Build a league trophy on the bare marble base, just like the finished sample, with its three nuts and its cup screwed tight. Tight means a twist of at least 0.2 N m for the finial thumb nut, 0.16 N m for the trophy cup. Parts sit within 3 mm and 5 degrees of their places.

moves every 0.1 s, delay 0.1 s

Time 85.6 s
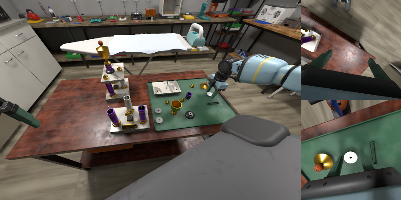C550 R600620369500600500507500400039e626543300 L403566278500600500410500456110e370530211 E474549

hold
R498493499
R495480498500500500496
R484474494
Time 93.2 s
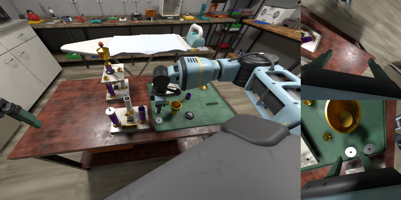C550 R511614335500600500508500400053e586544325 L403567278500600500410500456110e370531211 E474549

hold
hold
R501508500
R502517500
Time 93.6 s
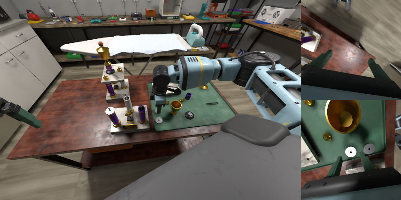C550 R511615335500600500508500400053e586545325 L403567278500600500410500456110e370531211 E474549

R502520499
R502516500
R501510500
hold
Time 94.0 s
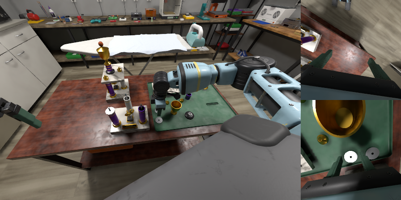C550 R512622335500600500508500400053e586548325 L403567278500600500410500456110e370531211 E474549

hold
hold
R500500500500501499481
hold
R500500500500500500500
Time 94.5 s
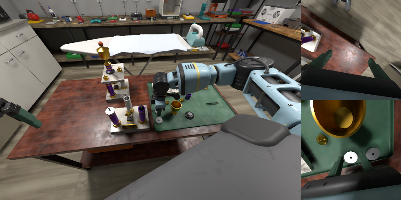C550 R511622335500600500507500400038e585548325 L403567278500600500410500456110e370531211 E474549

hold
R499493500
R498481500
R491470499
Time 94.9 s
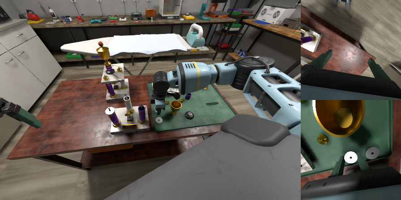C550 R511618335500600500507500400038e585547325 L403567278500600500410500456110e370531211 E474549

R479464498e484484505
R470462499e473481507
R466461499e471481506
R467462498499500500500e468483505
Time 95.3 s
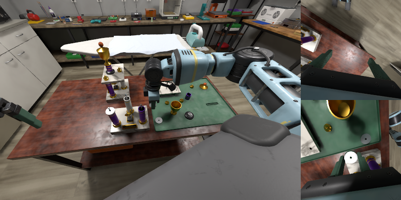C550 R500602335500600500508500400038e576540328 L403568278500600500410500456110e370531211 E474549

R467461498
R467462498
R466461498
R467462498
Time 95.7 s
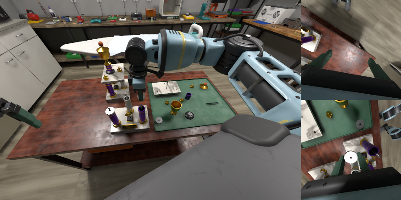C550 R485585334500600499508499400038e561532328 L403567278500600500410500456110e370531211 E474549

R467462499e467478496
R471466499
R476472498
R485482499
